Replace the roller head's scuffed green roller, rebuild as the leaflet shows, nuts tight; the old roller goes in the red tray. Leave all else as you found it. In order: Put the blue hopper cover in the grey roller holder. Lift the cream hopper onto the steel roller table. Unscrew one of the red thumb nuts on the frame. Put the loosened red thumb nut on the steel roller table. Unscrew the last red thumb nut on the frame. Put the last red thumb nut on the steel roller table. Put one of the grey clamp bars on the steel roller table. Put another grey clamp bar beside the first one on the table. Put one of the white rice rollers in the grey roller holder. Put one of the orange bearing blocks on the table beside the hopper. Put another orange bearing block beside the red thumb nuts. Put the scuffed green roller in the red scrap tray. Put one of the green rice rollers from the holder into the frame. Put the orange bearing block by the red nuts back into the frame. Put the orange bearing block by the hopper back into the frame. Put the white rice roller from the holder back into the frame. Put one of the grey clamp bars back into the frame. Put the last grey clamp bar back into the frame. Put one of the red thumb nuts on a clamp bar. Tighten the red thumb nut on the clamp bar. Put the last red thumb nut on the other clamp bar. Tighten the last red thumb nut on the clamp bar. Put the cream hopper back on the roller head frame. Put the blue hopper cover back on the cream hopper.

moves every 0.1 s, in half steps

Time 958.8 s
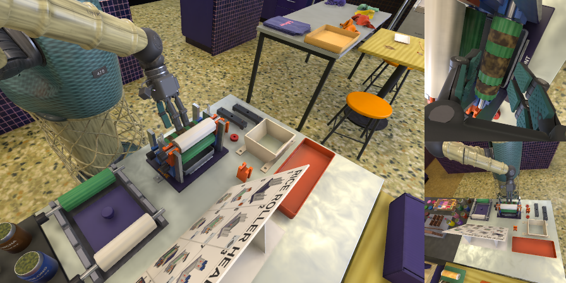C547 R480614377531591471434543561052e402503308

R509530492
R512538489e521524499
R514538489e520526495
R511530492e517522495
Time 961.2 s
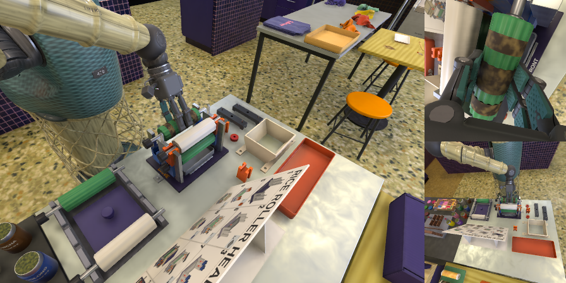C547 R483609374531591471434542562045e398502307

R504414501503500503500e460472502
R513406499506500506500e462476501
R544424491507500507500e490490504
R578458483507500507500e527508508
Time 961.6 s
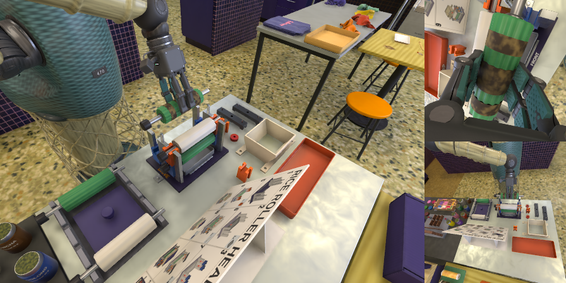C547 R487591374527593474432538563045e392498307

R601486478507500510500e554522510
R607500478507500507500e563528511
R602514479507498504500e566534511
R601524478507498504500e569538514
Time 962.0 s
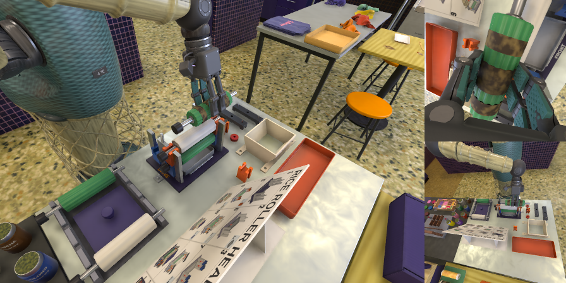C547 R509590369521596480430529565045e405504309

R602532477507500507500e572544517
R604536478507500507500e575548520
R602538479506500506500e575552520
R599538479507500504500e573552524
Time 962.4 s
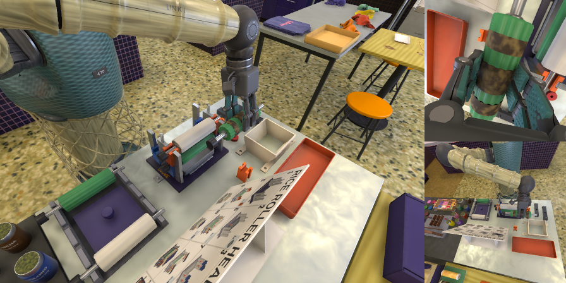C547 R529597364515598485428521566045e421514313

R598538481507500504500e572554528
R598540481506498506500e573560533
R599540479506498506500e576564538
R598542478506500506500e575566544
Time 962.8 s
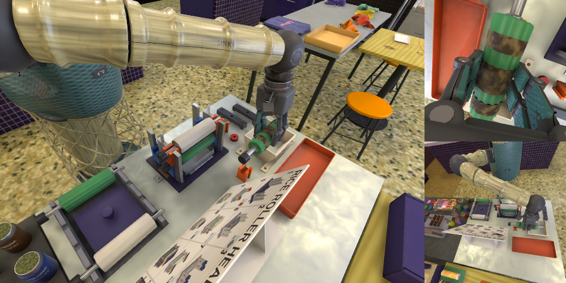C547 R550606360509599491426513566045e437527321

R597542479506500506500e575568552
R598544481506500506500e575576561
R595544481504500504500e579580571
R588544482504500504500
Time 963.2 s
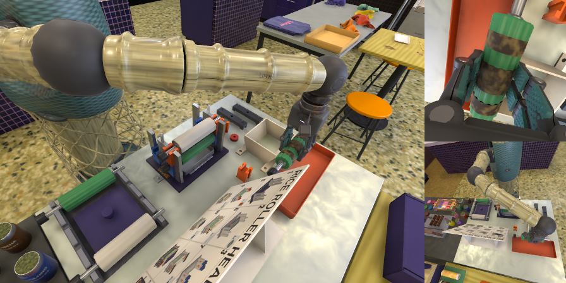C547 R574617355503600497426504567045e454544334

R570544486504500504500
R550546491503500503500
R526532495501500501500
R509512497
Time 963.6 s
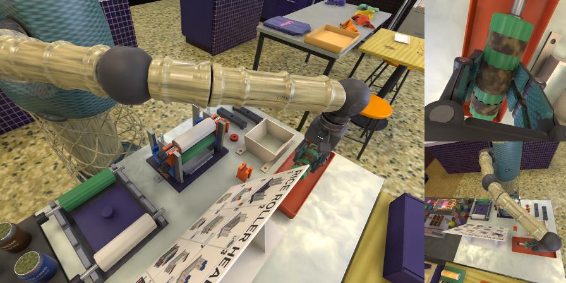C547 R584625353499600501426499567045e465558348

hold
hold
R501516501
R501536501499500501500
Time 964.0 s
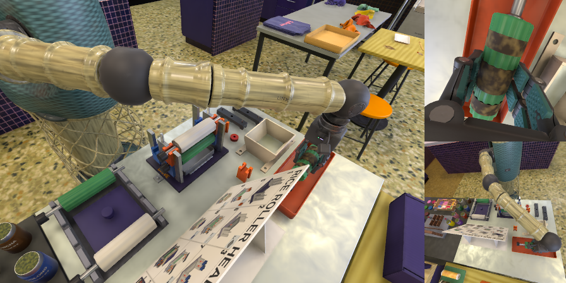C547 R585627353500600500426500567045e465558348

R501546501
R500540500
R499528501
R499518501499500499512
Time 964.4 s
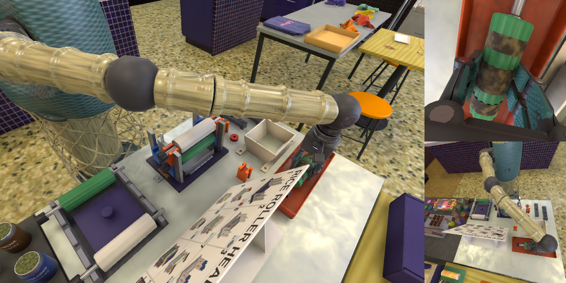C547 R585636353499600500426499567045e466563349

hold
hold
hold
hold
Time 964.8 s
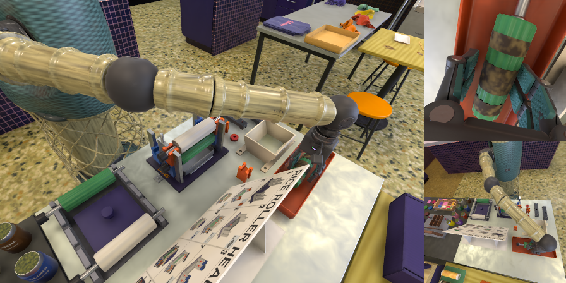C547 R585637353500600499426500567057e466563349

hold
hold
hold
hold
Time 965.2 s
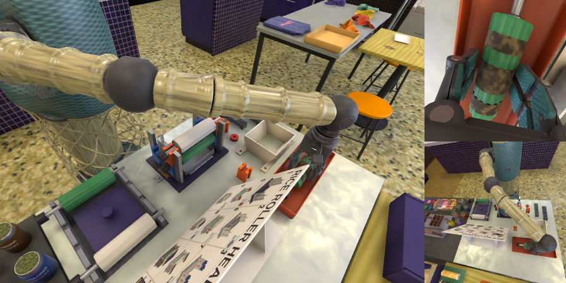C547 R585637353500600499426500567057e466563349

R500490500
R500476500e497494497
R499460501e499488496
R494450500
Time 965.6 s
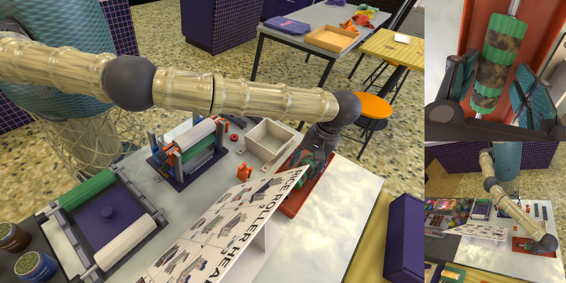C547 R585633353500600499426500567057e466562348

R465440495
R431434489
R407438484
R397448485e416430401
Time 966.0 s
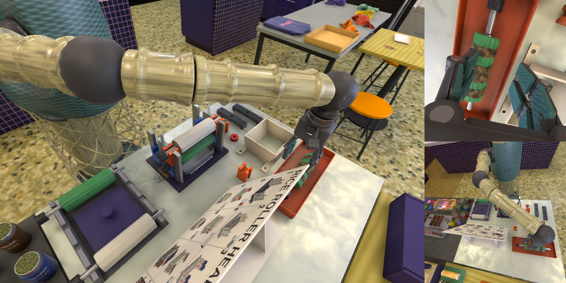C547 R576621351500600498426501567057e455546333

R394458488e413442406
R391460485503500503500e411446416
R390462484e408450425
R389468485e409458432
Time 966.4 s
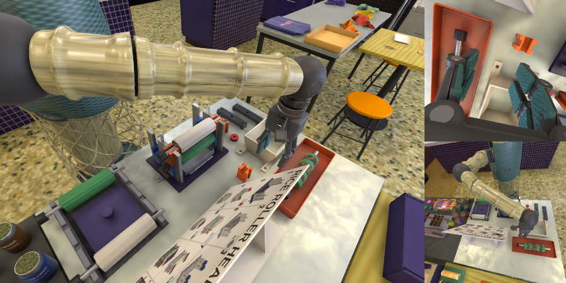C547 R553612348500600499426501567057e435534315

R389470485e408462436
R389470485e408466442
R389470485501502501500e406470446
R390470486e405474450
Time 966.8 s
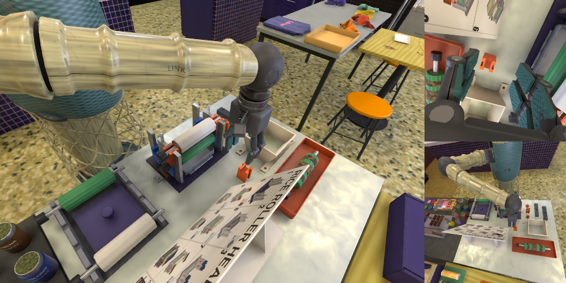C547 R529606344501600499426501567057e415526301

R391470485e405476456
R390472484e405480458
R389472485e402486461
R389470485e399490464
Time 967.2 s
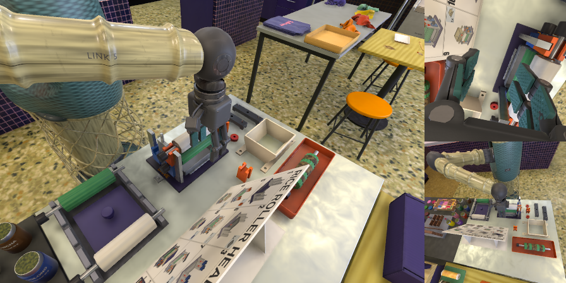C547 R503598341501600499426501567057e394522292

R387472484e397494468
R390474484e396498470
R391490485e399510470
R391510485e400520471
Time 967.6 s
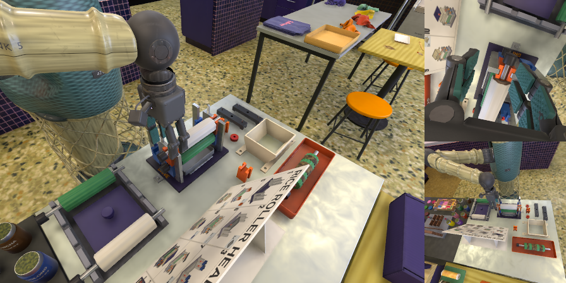C547 R482594337501600499426502567057e371522285

R391532485501502504500e403532471
R394544485
R398552487
R398554487
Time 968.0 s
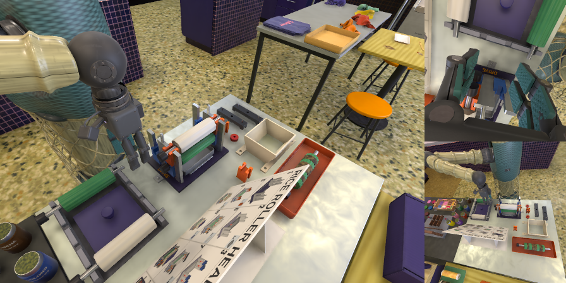C547 R457602333500600499427500568057e350529280

R398552487e400560482
R398552487e397568485
R400554485e394572491
R405552488
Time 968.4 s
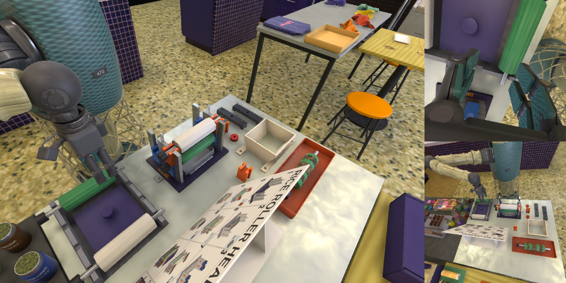C547 R435613330500600499427500568057e327544277

R425552491
R451548495
R476532498
R494510500500502500500
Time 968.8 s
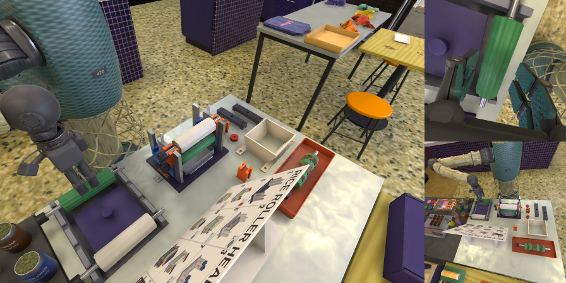C547 R423623328500600500427500568057e315554277

hold
R501498501
R500504500
R499518501499498501500
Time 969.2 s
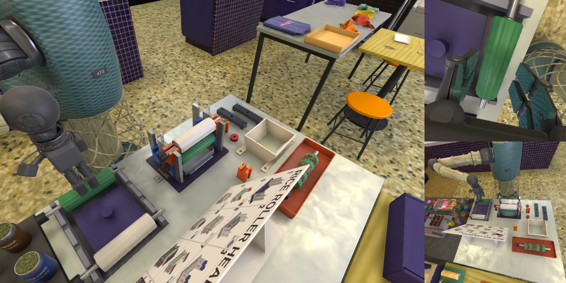C547 R423623328500600500427500569057e314554277

R499532501
R499540501
R500540500
R500534500
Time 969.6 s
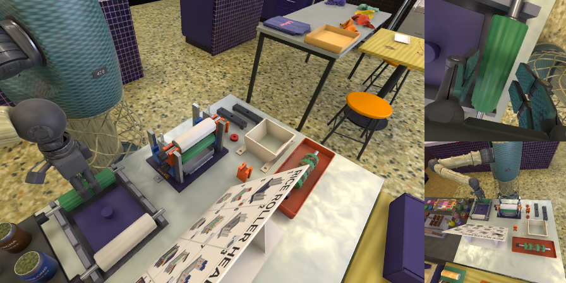C547 R422631328499600499427500568057e316555277

R501522501
R500510503
hold
hold
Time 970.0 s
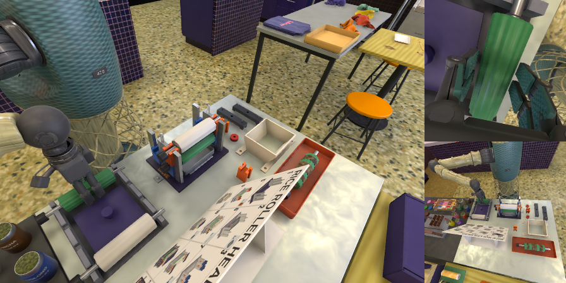C547 R423635328499600499427500568057e316556276

R500500500500500500460
R500500500500500500460
R501500501500500500460
R501500501500500500490
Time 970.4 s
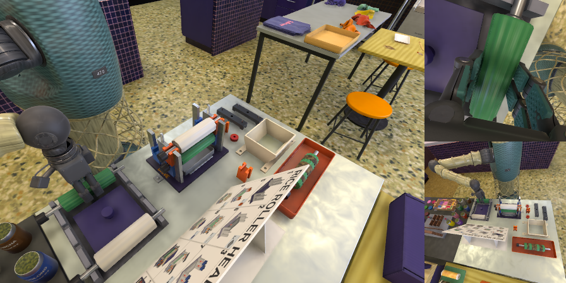C547 R423635328499600499427500568045e316556276

R501500501500500500490
R500500500500500500490
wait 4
R501476501
R501452501
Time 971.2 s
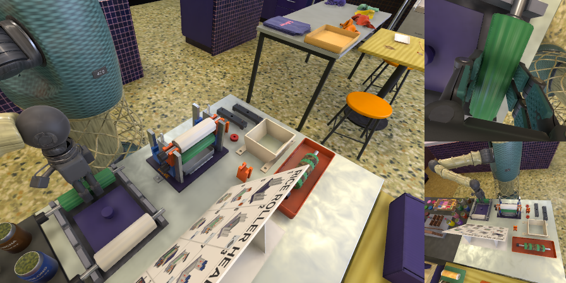C547 R423633328499600499427500568045e316556277

R501434501e489494503
R503424506e494488503
R520418515497500497500
R539418529493500493500
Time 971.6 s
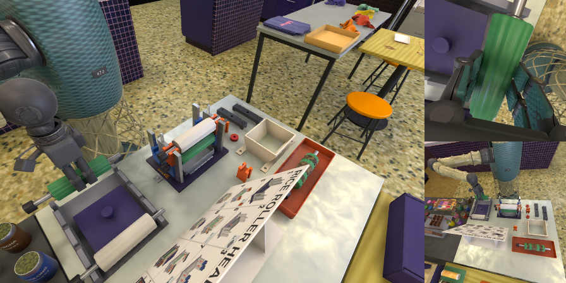C547 R423620329500600499427501568045e316552277

R556424544490500490500
R565432551490500490500
R570440552490500490500
R574444554490498490500e593426513
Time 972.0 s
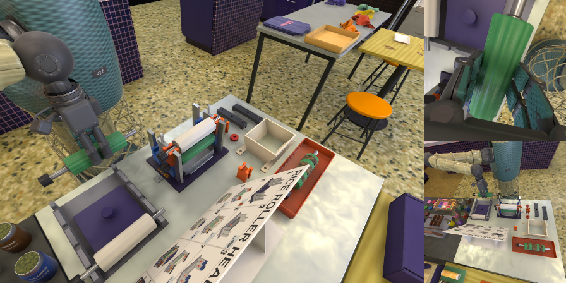C547 R437603339508599491427512568045e332534279

R578452558490498490500
R581462561493500490500
R582466562492500489500
R582468562492500489500e603440537
